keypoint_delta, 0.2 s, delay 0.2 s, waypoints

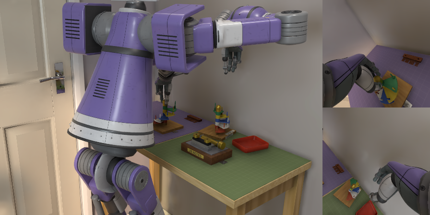R 275 314 1432, 0 100 0, 55 0 83, 35, tips 15 22 124, 24 72 125, 7 72 125, -10 40 66. L 22 491 1567, 0 100 0, 25 0 -97, 17, tips 16 -30 124, 24 -61 126, 6 -63 125, -10 -41 63. Base. Camera 1420, 0 32 95, 100 -1 0

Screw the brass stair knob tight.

R499500500497500496502500504t500500500i500500500m500501500r500500500 L500500502479500514519500482t500487496i499508498m500505498r500500496 B500500500
